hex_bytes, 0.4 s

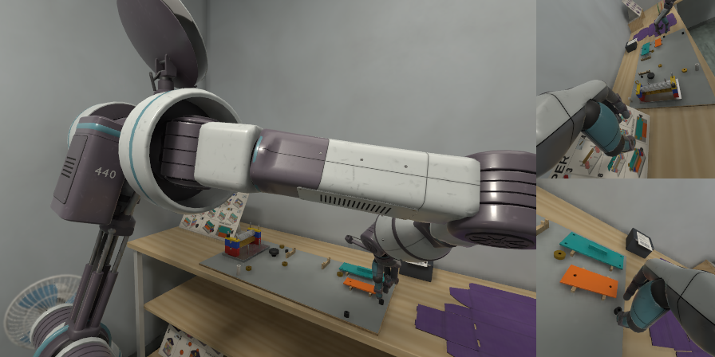R 410 493 858, 0 100 0, 75 0 67, 15, tips 22 33 153, 23 83 155, 9 54 92. L -304 285 1403, 0 100 1, -100 0 4, 40, tips 22 -28 153, 30 -88 155, 6 -88 154. Camera 550, 1 14 99, 100 -4 0

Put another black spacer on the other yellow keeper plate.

7FC7ED872800800800E028008008008008008008008008008007FF800800800800A99800800800800800800800800800
